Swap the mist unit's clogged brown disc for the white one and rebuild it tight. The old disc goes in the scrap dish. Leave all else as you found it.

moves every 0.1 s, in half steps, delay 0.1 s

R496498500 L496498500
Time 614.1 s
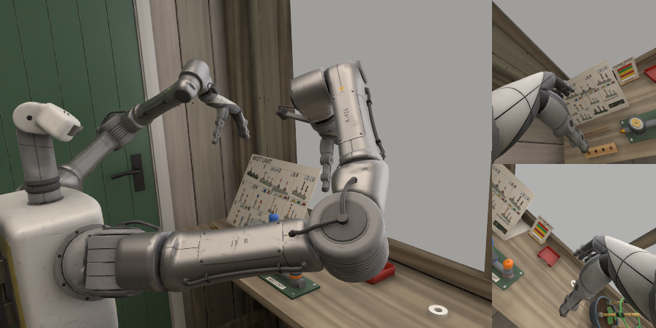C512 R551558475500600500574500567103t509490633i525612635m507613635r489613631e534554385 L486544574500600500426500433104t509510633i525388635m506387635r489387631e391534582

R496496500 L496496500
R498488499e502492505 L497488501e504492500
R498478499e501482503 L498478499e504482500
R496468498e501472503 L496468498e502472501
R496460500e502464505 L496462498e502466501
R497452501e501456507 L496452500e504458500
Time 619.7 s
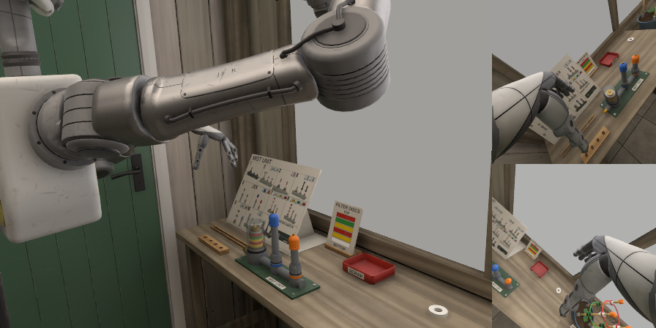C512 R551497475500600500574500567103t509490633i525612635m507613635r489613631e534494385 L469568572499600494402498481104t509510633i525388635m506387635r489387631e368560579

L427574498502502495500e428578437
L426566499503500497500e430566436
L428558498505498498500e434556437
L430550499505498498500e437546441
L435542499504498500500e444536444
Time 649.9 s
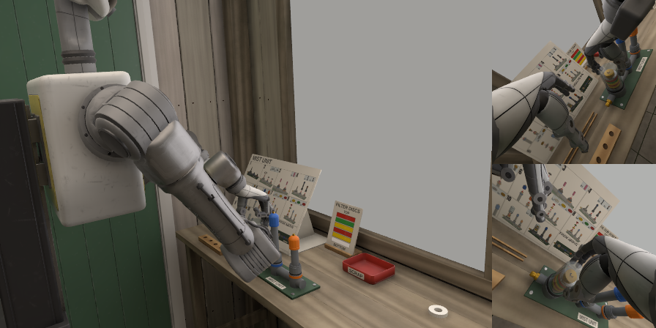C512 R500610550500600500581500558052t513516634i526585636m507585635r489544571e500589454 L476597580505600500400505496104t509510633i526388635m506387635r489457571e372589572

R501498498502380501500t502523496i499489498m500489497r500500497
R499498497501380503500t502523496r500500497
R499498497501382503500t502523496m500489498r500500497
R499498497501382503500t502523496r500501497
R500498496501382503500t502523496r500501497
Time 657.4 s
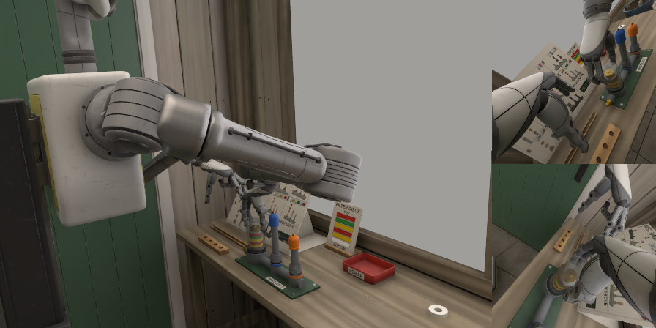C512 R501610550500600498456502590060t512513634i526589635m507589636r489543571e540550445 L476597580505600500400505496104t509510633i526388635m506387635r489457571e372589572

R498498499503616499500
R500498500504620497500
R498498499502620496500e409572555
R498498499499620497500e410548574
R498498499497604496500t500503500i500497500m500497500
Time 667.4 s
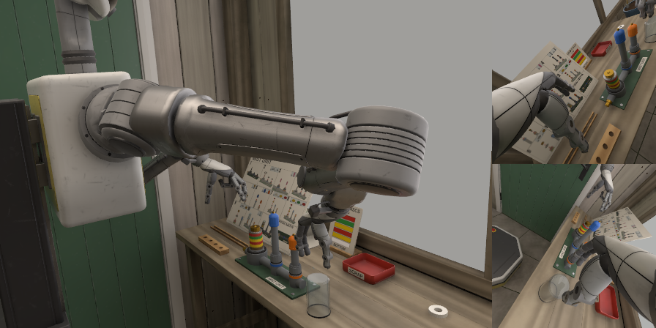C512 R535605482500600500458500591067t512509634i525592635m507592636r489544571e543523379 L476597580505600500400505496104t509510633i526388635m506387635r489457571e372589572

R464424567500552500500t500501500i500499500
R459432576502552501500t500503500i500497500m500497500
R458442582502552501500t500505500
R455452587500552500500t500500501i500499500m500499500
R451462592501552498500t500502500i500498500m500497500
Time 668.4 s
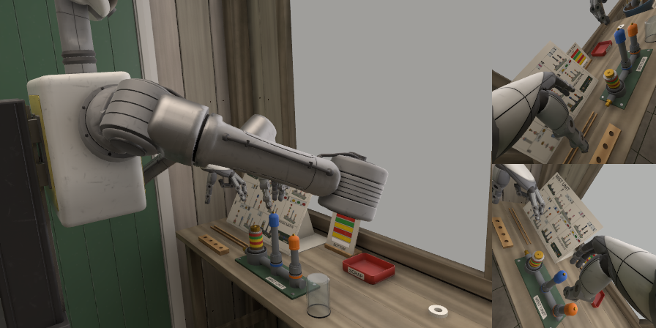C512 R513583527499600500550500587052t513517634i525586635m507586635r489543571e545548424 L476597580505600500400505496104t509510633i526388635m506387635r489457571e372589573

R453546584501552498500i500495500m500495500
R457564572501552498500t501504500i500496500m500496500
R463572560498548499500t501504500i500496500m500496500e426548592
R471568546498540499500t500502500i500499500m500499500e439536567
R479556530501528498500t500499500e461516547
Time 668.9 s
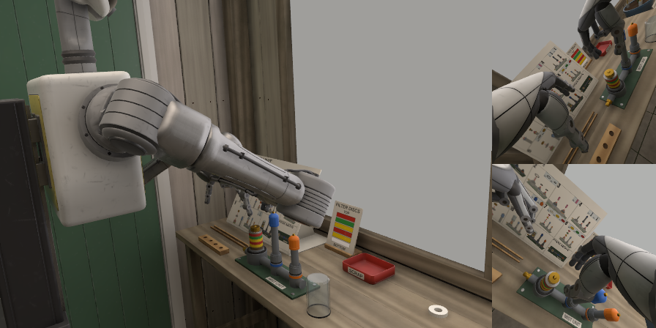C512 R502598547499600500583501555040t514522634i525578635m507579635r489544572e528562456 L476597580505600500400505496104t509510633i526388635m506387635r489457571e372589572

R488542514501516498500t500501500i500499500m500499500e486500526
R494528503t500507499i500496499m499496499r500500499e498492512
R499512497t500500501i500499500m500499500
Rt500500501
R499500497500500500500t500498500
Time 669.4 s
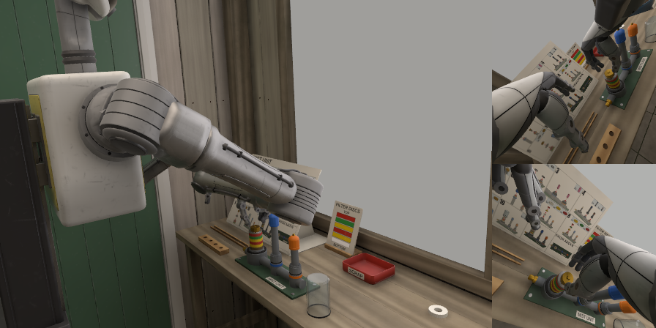C512 R500606550500600500589500546036t514525634i525577635m507577635r489544571e524563462 L476597580505600500400505496104t509510633i526388635m506387635r489457571e372589572

Rr500500501
Re491512500
Re465548490
R499498497e436580484
R497498496e417588485
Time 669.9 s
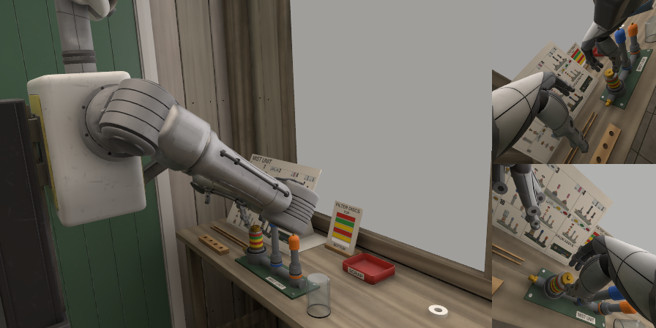C512 R500606550499600500589501546037t514524634i525578635m507578635r489544572e520568461 L476597580505600500400505496104t509510633i526388635m506387635r489457571e372589572

Re408582489
Re404574493
Re398564500
Re392554503
Re390542506
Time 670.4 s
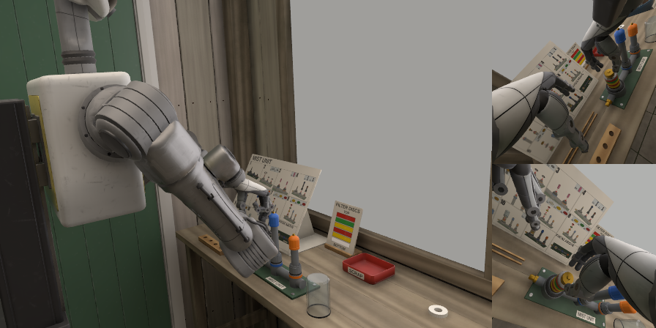C512 R500606550499600500589501546037t514524634i525578635m507578635r489544572e496588458 L476597580505600500400505496104t509510633i526388635m506387635r489457571e372589573

Re412528507
hold
hold
R502500496
hold
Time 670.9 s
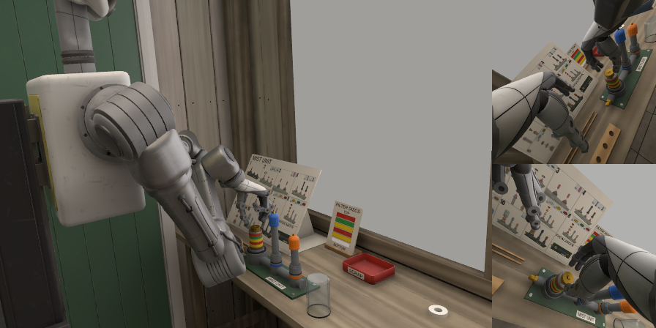C512 R500606550499600500589501546037t514524634i525578635m507578635r489544572e480595459 L476597580505600500400505496104t509510633i526388635m506387635r489457571e372589572

Ri500499500m500499500
R499504497t500503500i500498500m500498500r500500499
R499514497t500500501i500499500m500499500e510500494
R499520497t500502500i500499500m500499500e518498492
R499518497t500499500i500501500e520498493
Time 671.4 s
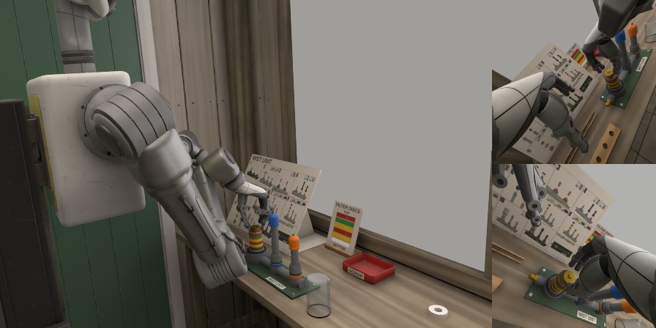C512 R500609550500600500589500546035t514525634i525576635m507576635r489544571e480595459 L476597580505600500400505496104t509510633i526388635m506387635r489457571e372589572

R500510496r500500501
hold
Rm500501500
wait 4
R502498496
hold
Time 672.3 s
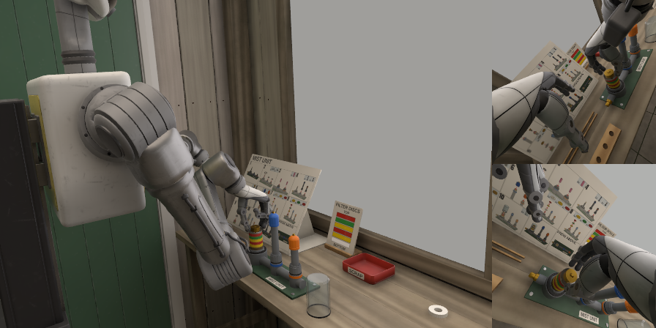C512 R500611550500600500589500546036t514524634i525577635m507577635r489544572e483595457 L476597580505600500400505496104t509510633i526388635m506387635r489457571e372589572

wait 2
Rt500503500i500497500m500497500
Rt501505500i500495500m500495500
Ri500495500
Rt501504500i500495500m500495500
Rt500499500i500495500m500495500
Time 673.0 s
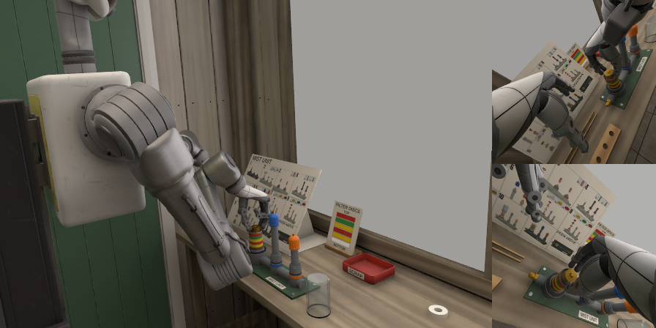C512 R501611550500600500589500546029t515528634i525573635m507573635r489544572e483595457 L476597580505600500400505496104t509510633i526388635m506387635r489457571e372589572

Rt500504499i500499499m500499499r500500499
Rt501511497i499497498m499497498r500500497
Rt501517496i499495498m499495497
Rt501517496i499494499r500500497
Rt501518495i499493498m500494498r500500497
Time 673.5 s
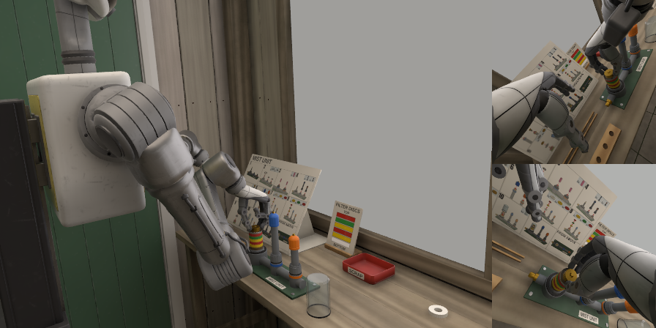C512 R500611550500600500589500546023t515529634i525569634m506569634r489544569e483595457 L476597580505600500400505496104t509510633i526388635m506387635r489457571e372589572

R501496498t501519494i499491498m500494498r500500497
Rt501520494m500493498r500500497
Rt501520494r500501497
R501496498501478498500t501520493r500501497e543492484
R501498498501434498500t501520494r500501497e594482453
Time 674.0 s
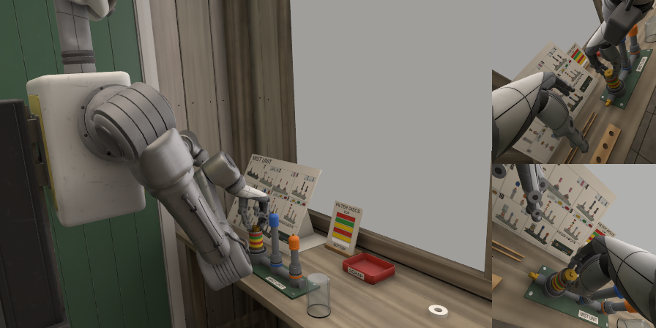C512 R500611550500600500589500546022t515530634i525569635m506568634r489544565e483595457 L476597580505600500400505496104t509510633i526388635m506387635r489457571e372589573

R500498500500398500500t501520494i499491497r500501497e629466433
R501498498499382502500t501520494e647440434
R499498497501380503500t501520494r500501498
R499498497501380503500t501520494r500501499
R499498497501380503500t501522494i498488497m500492497
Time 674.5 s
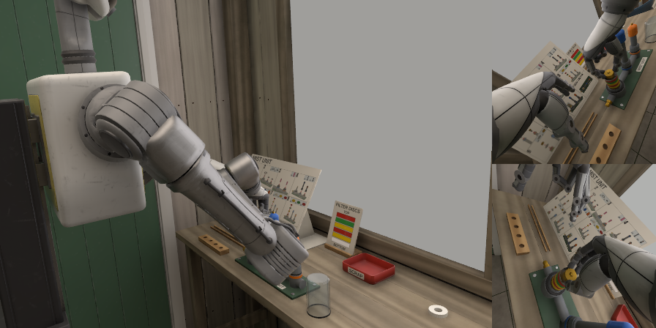C512 R501611550501600499523501597021t515531634i526569635m506568634r489546561e514584443 L476597580505600500400505496104t509510633i526388635m506387635r489457571e372589572

R499498497500380504500t501522494
R500498496500382504500t501522494e568392543
R500498496500384504500t501521493
R500498496499382502500t500521493i498487496m500491497
R498498495499382502500t500520494
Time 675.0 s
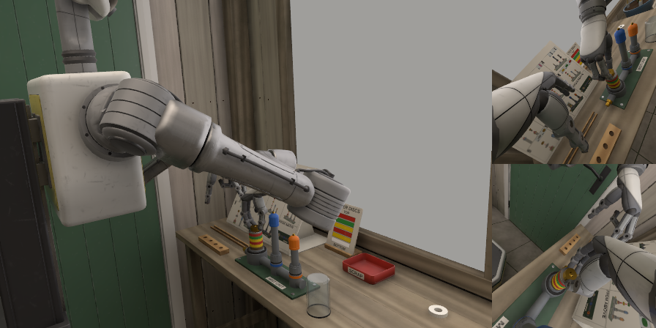C512 R501611550501600500424501565021t515532634i526570635m506568634r489546560e534557450 L476597581505600500400505496104t509510633i526388635m506387635r489457571e372589572

R498498495499380502500t500520494
R498498495497380501500t500520493
R500498496498382499500t500521493
R500498496498382499500t500521493e428446609
R501498494496404498500t500512497i499493498m500495498e440440586
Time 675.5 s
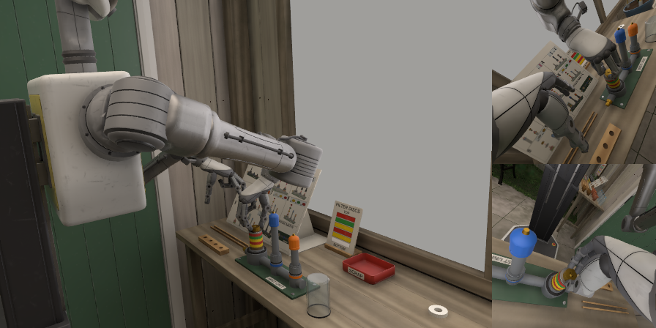C512 R500610550500600501407500462021t515531634i526570635m506568635r489546560e524545478 L476597581505600500400505496104t509510633i526388635m506387635r489457571e372589572

R501498494497450496500t500501500i500499500m500499500
Rt500499500i500501500m500501500
R503498495i500501500m500501500
Ri500502500m500502500
Rt500500499i500502500
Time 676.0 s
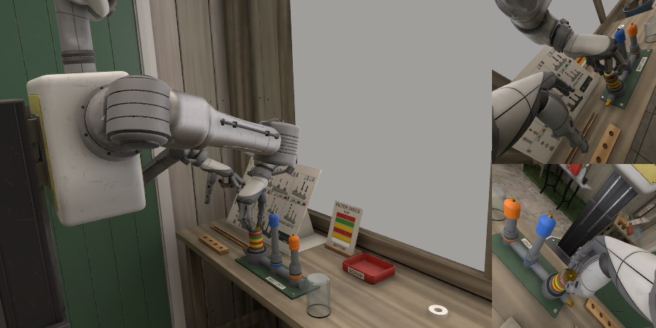C512 R501610550500600500433500426025t515528634i526570635m506570635r489546560e517537488 L476597580505600500400505496104t509510633i526388635m506387635r489457571e372589572

Rt500497499i500504500m500503499
Rt499496500
Rt500498500m500503499
Rm500502500r500499503
Rm500501501r500498506e491520500
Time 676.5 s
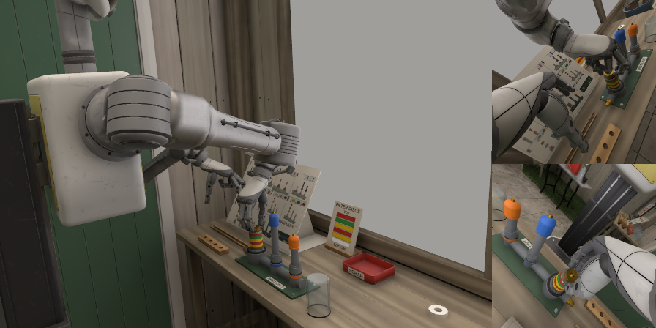C512 R501610550500600500432500426032t514526634i526574635m506574634r489546560e517537488 L476597580505600500400505496104t509510633i526388635m506387635r489457571e372589572

Rr500497507e485540494
Rt500500501r500498507e482542495
Rm501500500r500499505
hold
Rr500500502
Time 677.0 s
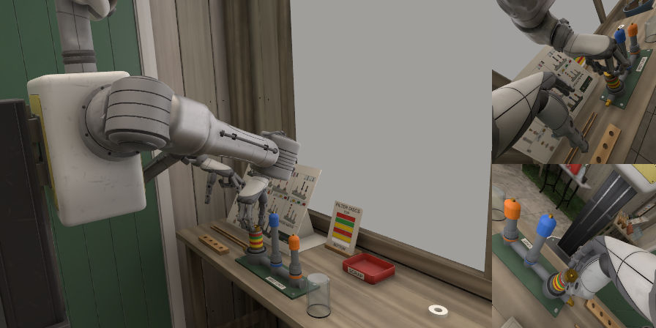C512 R501610550500600500432500427033t514526634i526575635m506575635r489543569e515544487 L476597580505600500400505496104t509510633i526388635m506387635r489457571e372589572

hold
hold
R499498497502548501500e535482478
R499498497502596501500e569486439
R503496495502618501500
R501498494501620503500
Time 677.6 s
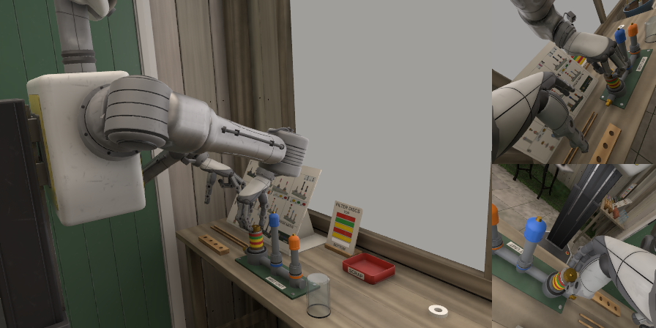C512 R500610550501600500412501453032t514526635i526575635m507575635r489543571e522542481 L476597581505600500400505496104t509510633i526388635m506387635r489457571e372589572

R500498496503620504500
R499498497504620502500e542548389
R499498497504620502500
R497498496504618502500e508560405
R496498495504618502500
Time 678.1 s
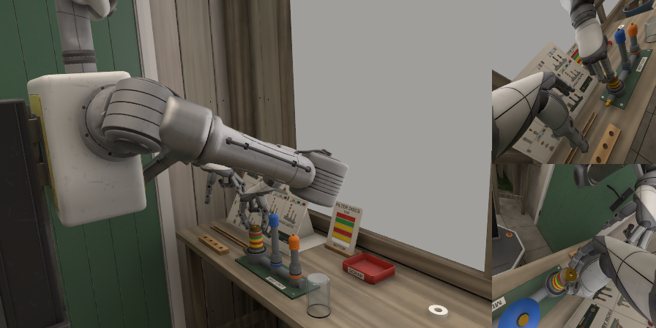C512 R501610550502600499418502557032t514526635i526575635m507575635r489543571e536552453 L476597580505600500400505496104t509510633i526388635m506387635r489457571e372589572

R496498495504618500500e451602444
R496498498504618500500
R496498498504618500500
R498500499504620497500
R498500499500620496500e406562552
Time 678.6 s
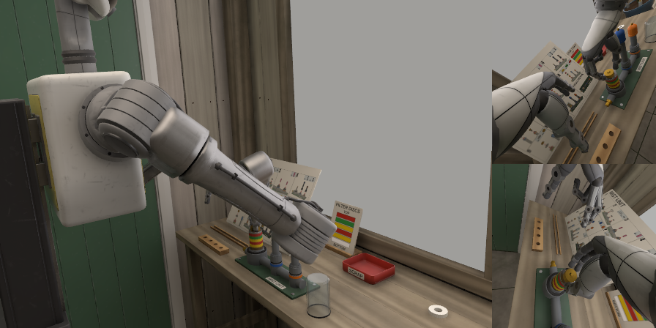C512 R500610550498600499512501599032t514526635i526575635m507575635r489543571e522577442 L476597580505600500400505496104t509510633i526388635m506387635r489457571e372589572

R498498499499620497500
R498498499499610497500t501503500i500498500m500498500
R497498496500570496500t501506500i500495500m500495500e439514554
R497498496t501506500
R502498496499504497500t501505500i500495500m500495500
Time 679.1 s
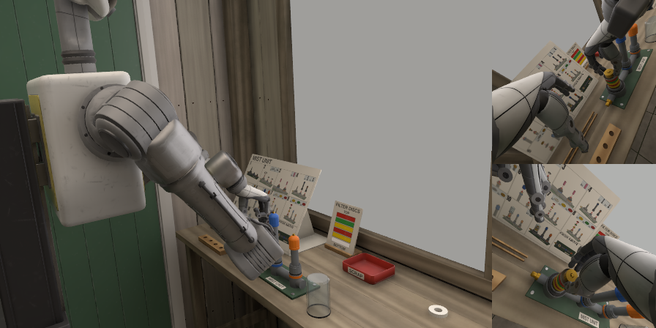C512 R500610550499600501588501548028t515528635i526573635m507573635r489543571e499588456 L476597581505600500400505496104t509510633i526388635m506387635r489457571e372589572

R502498496498494499500t500505499i500499500m500499500
R501500498498452499500t501512496i499496498m499497498r500501498
R499500497500408500500t502519494i499493498m499494497r500500497e585472439
R502498496502386501500t502520494i499493498m499493497r500500497
R502496496502382501500t502519494m500493497r500500497
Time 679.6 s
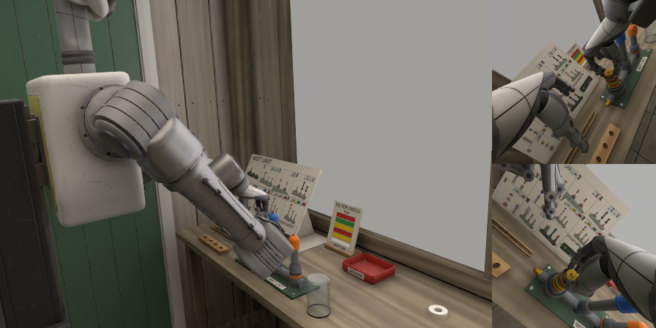C512 R500610550500600499568500573022t515531634i525569635m506570635r489544570e508586450 L476597580505600500400505496104t509510633i526388635m506387635r489457571e372589573

R502496496502382501500t501519495r500500497
R501498498501380503500t501518495i499493498r500500497
R501496498501382503500t501518495m500493498r500500497
R504496497501388503500t501519494r500501497
R503498499501388503500t501518494r500501497
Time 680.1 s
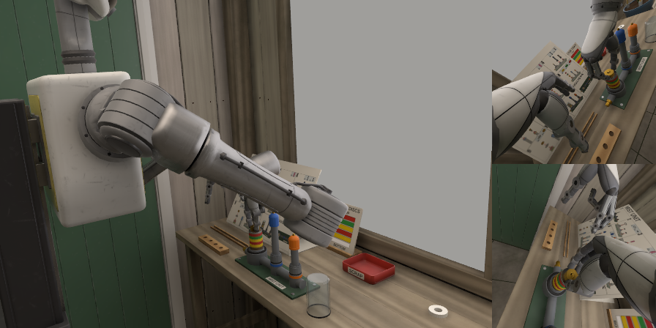C512 R500610550502600499467502594021t515531634i526568635m506570634r489543565e533563443 L476597580505600500400505496104t509510633i526388635m506387635r489457571e372589572

R503498499500388504500t501518495r500501497e507428579
R502496501498386504500t501517495m500492497r500501498
R500496500499384502500t500517495
R498496499499382502500t500517495r500502499
R498496499499380502500t500517495
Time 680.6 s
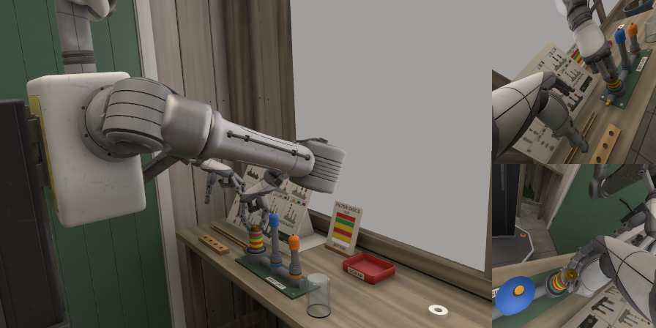C512 R501610550501600501402501519021t516532634i526569635m507570635r489545561e534545463 L476597580505600500400505496104t509510633i526388635m506387635r489457571e372589573

R498496499498380499500t500517495
R496496498498384499500t500514496i498493498m500493498e417468603
R496496498496420498500t500506498i499497499m500497499
R496496498498466499500t500500499i500501500m500501500e470482534
Rt500499500e491482518
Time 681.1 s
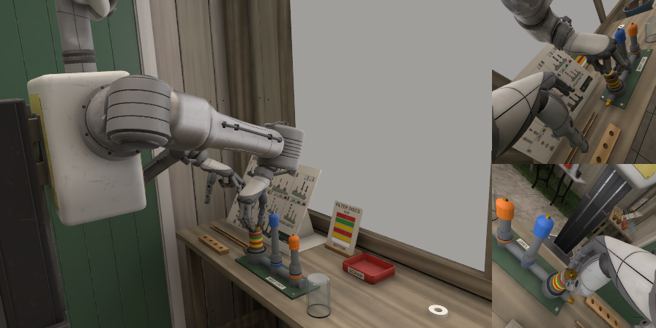C512 R501610550499600500430500429022t515532634i526570635m507571635r489547560e518538487 L476597581505600500400505496104t509510633i526388635m506387635r489457571e372589572

R497498496501502498500i500501500m500501500
R497498496499540497500i500501500m500501500e520496484
R497498496500586500500t500499500i500502500m500503500
R502498496502612501500t500498500i500503500e572516416
R504498493501618503500e572530396
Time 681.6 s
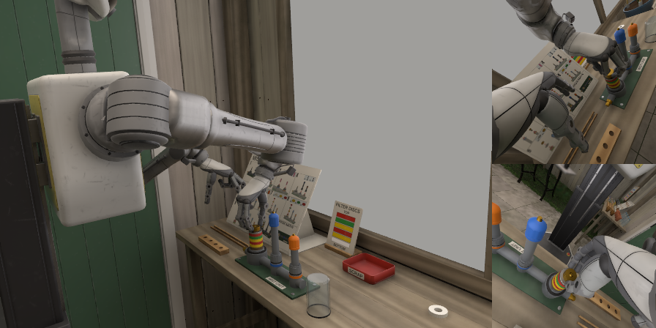C512 R500610550501600500414501450027t515529634i526572635m507573635r489547560e523536483 L476597581505600500400505496104t509510633i526388635m506387635r489457571e372589572

R501496494503618504500t500498500r500499501e566532390
R500498496504618502500r500498505
R499498497504614502500r500499506
R499498497504606502500i500501500r500499506e534506420
R496498495504600502500r500499505
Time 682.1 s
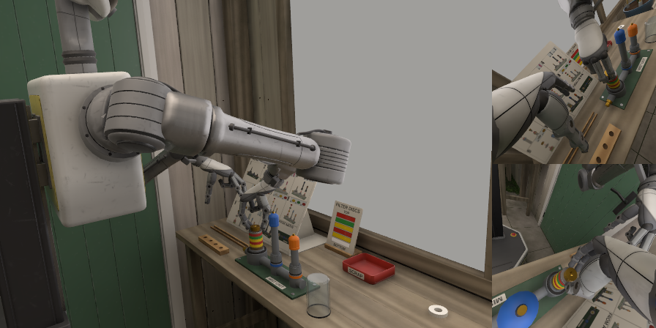C512 R501610550502600499415502552031t515527634i526574635m507575635r489545565e539541456 L476597580505600500400505496104t509510633i526388635m506387635r489457571e372589572

R495498497504598502500r500498505
R495498497504598500500
R496498498504606500500
R496498498505616498500
R499500497504620497500
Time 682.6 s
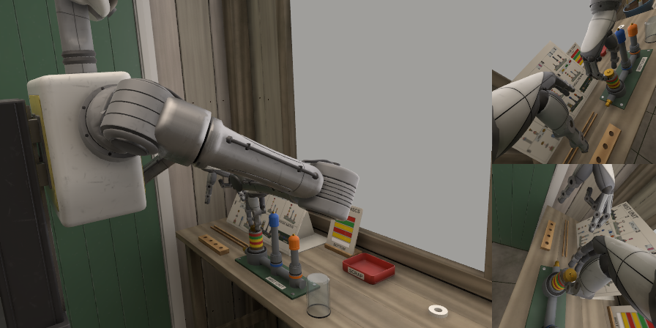C512 R500610550499600499490501600032t515527634i526575635m507575635r489543571e536558443 L476597580505600500400505496104t509510633i526388635m506387635r489457571e372589572

R498498499502620496500
R500498500499620497500
R499498497499610497500t500501500i500499500m500499500e403548575
R497500496499570497500t501504500i500496500m500496500
hold
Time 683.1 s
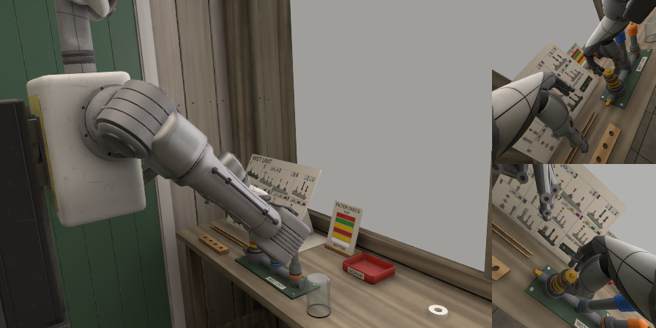C512 R500610550498600501583501556032t515527634i526575635m507575635r489543571e511580455 L476597581505600500400505496104t509510633i526388635m506387635r489457571e372589573

Rt501504500i500495500m500496500
R500498496499494497500t500499500i500495500m500496500
R501498498499454497500t500506498i499498499m500498499r500500499
R501498498500408500500t501513497i499496499m500495498r500500497e584460441
R500498496500386500500t502520495i499494498m500493497
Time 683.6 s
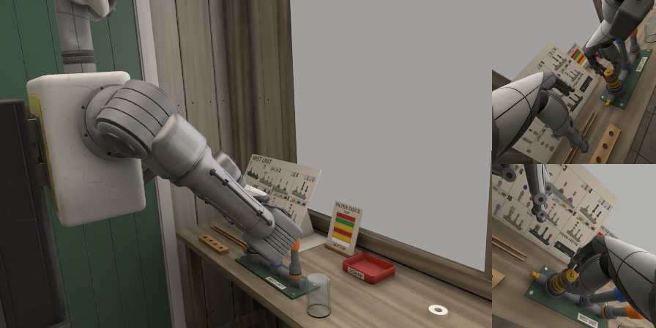C512 R500610550500600500581500558025t515528634i526569635m507570635r489543571e512580455 L476597580505600500400505496104t509510633i526388635m506387635r489457571e372589572

R501496494502382501500t501518495r500500497e597424438
R502498496501382503500t501518495i499493498m500492497r500500497
R501498498501382503500t501517495r500500497
R501496498501388503500t501517495r500500497
R504496497501398503500t501517495r500501497
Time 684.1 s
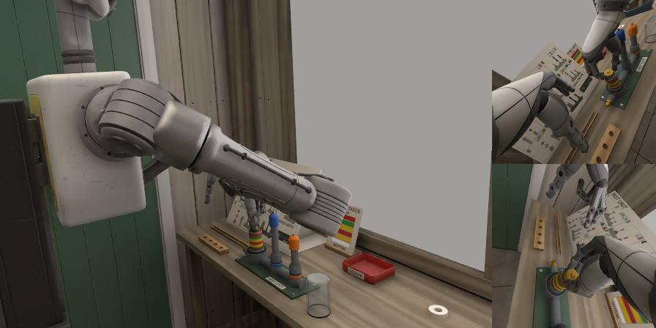C512 R500610550502600499488501599021t515531634i526569635m507570635r489543566e536559443 L476597580505600500400505496104t509510633i526388635m506387635r489457571e372589572

R504496497500402504500t501517495r500501497e527392555
R503496499501406503500t501517495r500501497
R502496501499404502500t501517495m499491497r500501498
R502496501499394502500t501517495
R500496500499386502500t501516495r500502499
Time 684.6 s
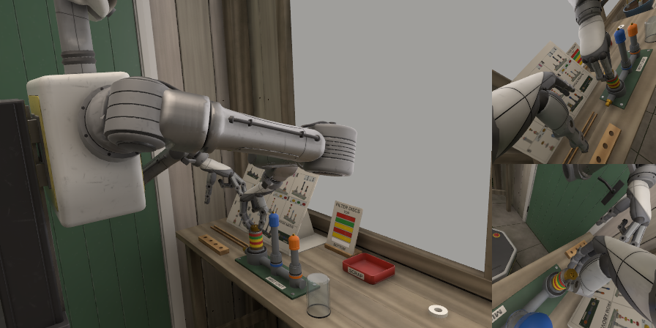C512 R501610550502600500414501551021t516532634i526569635m507570635r489545562e541536457 L476597580505600500400505496104t509510633i526388635m506387635r489457571e372589573

R498496499499382502500t500516496
R497496501497380501500t500516496e416486618
R497496501498382499500t500516496i499492498
R496496498499392497500t500511497i499494499m500493498
R496496498498434499500t500503499i500498499m500498499
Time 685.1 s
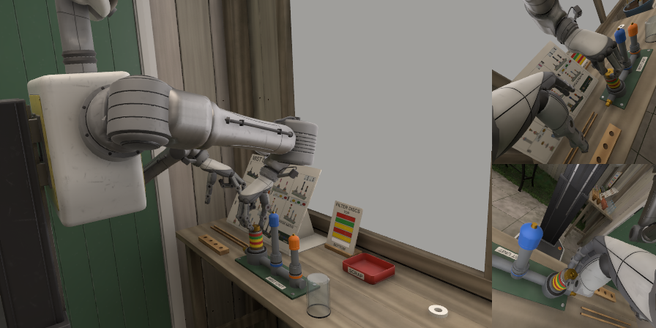C512 R501610550499600501414500449021t516532634i526570635m506570635r489546561e524535483 L476597581505600500400505496104t509510633i526388635m506387635r489457571e372589572

R496498498496474498500t500500499i500501500m500501500
R497498496499496497500t500500499
Rt500499500i500501500m500501500
Ri500501500m500501500
Rt500498500i500503500m500503500
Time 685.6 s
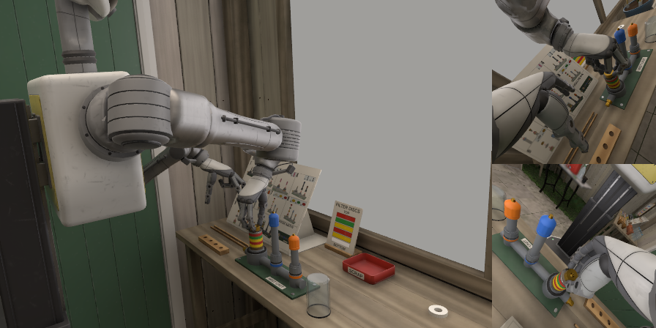C512 R501610550500600500432500427025t515530634i526571635m506572635r489546561e518535489 L476597580505600500400505496104t509510633i526388635m506387635r489457571e372589572

Rt500498500
hold
Ri500501500r500499503
Rt500499500i500501500r500498506e492518502
Rr500497507e487540495
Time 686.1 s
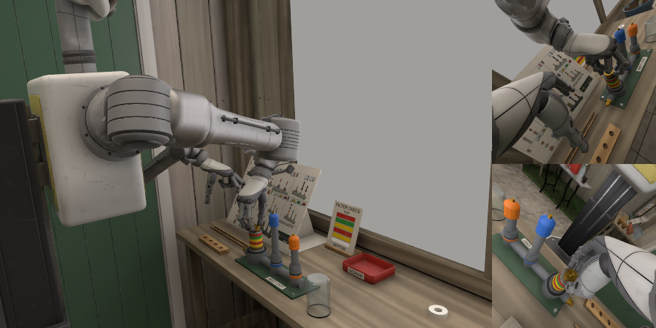C512 R500610550500600500432500427030t515528634i526574635m506575635r489546561e518535489 L476597580505600500400505496104t509510633i526388635m506387635r489457571e372589572

R497498496t500499500r500498507e482552495
Re478552495
Rr500500503e480538499
Ri500501500
hold
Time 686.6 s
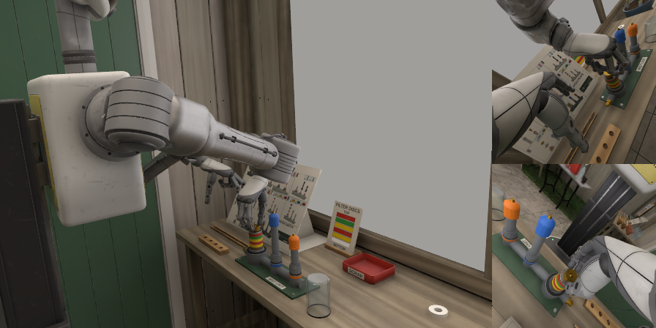C512 R500610550500600500432500427031t515527634i526574635m506575635r489543570e514546486 L476597580505600500400505496104t509510633i526388635m506387635r489457571e372589572

hold
R499498497500548500500e535482478
R499500497500596500500e566490440
R503498495502618501500
R501498494501620503500e564538394
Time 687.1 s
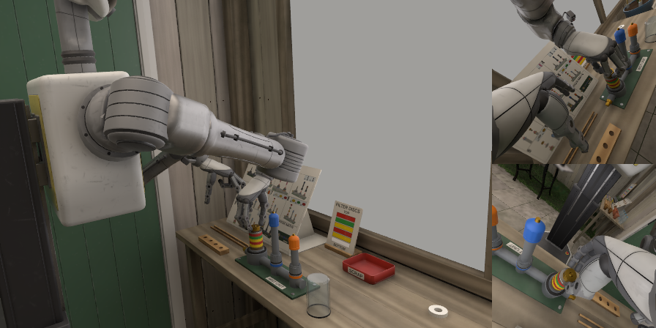C512 R500610550501600500412501453032t515527634i526575635m506575635r489543571e521545481 L476597581505600500400505496104t509510633i526388635m506387635r489457571e372589572

R500498496503618504500
R499498497504618502500
R497498496504618502500
R498498495504620502500
R496500495504618502500e476582421
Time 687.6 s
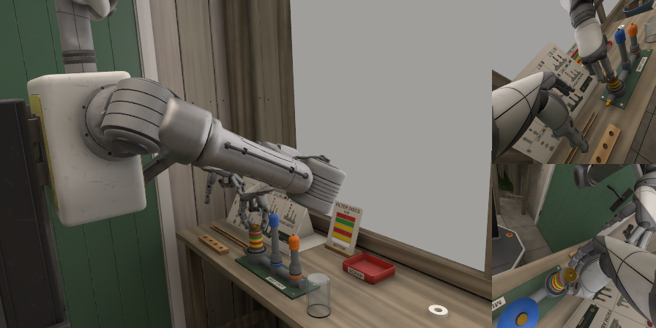C512 R501610550502600498418502557032t515527634i526575635m506575635r489543571e534555453 L476597580505600500400505496104t509510633i526388635m506387635r489457571e372589572

R495498497504618500500
R496498498504618500500
R496498498504618500500
R496500498501620498500
R498498499500620496500
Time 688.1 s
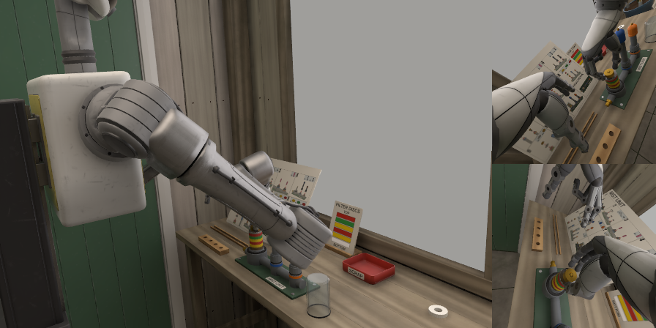C512 R500610550499600499512501599032t515527634i526575635m506575635r489543571e520579442 L476597580505600500400505496104t509510633i526388635m506387635r489457571e372589572

R498498499500618496500
R496500498500610496500t500501500i500499500m501498500
R495500497499570497500t501504500i500495500m501495500
R497498496499526497500
Ri500495500m500495500
